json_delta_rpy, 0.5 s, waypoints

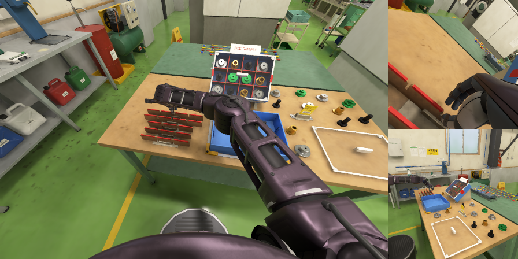R 622 105 59, 3 -1 -100, 98 -18 3, 13, tips 13 26 104, 20 52 105, 5 52 105, -8 33 56, -18 32 50. Base. Head 0 52. Camera 127 -1 530, 62 0 -79, 0 -100 0

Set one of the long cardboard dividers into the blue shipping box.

{"arm": {"position": {"x": -1.0, "y": 1.0, "z": -25.1}, "grip": 0.01, "thumb": {"thumb_x": 0.1, "thumb_y": 5.2, "thumb_z": 0.2}, "index": {"index_x": 0.1, "index_y": -5.7, "index_z": 0.3}, "middle": {"middle_x": 0.0, "middle_y": -8.0, "middle_z": 0.7}, "ring": {"ring_x": -0.1, "ring_y": 0.8, "ring_z": -0.4}, "little": {"little_x": 0.6, "little_y": 0.0, "little_z": 0.4}}, "head": {"pan": 0.0, "tilt": -0.1}}
